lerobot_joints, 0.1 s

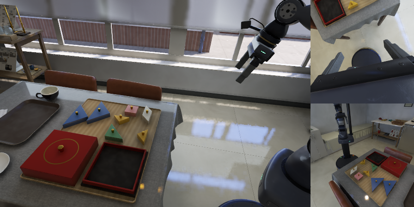R joints 2 -7 94 10 74 -27, 395 25 1194, 33 15 -93, 40 -92 -1, 110. Torso joints 502. Base. Camera 209 712 1496, 52 -62 -58, -74 -67 4
{"j1.pos": 2.3, "j2.pos": -7.1, "j3.pos": 94.2, "j4.pos": 10.0, "j5.pos": 73.7, "j6.pos": -27.2, "grip.pos": 100, "t1.pos": 501.7, "forward.pos": 0.0, "left.pos": 0.0, "turn_left.pos": 0.0}

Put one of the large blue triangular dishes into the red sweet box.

{"j1.pos": 2.2, "j2.pos": -7.2, "j3.pos": 94.3, "j4.pos": 9.8, "j5.pos": 73.6, "j6.pos": -26.6, "grip.pos": 100, "t1.pos": 501.7, "forward.pos": 18.9, "left.pos": -6.3, "turn_left.pos": 1.7}
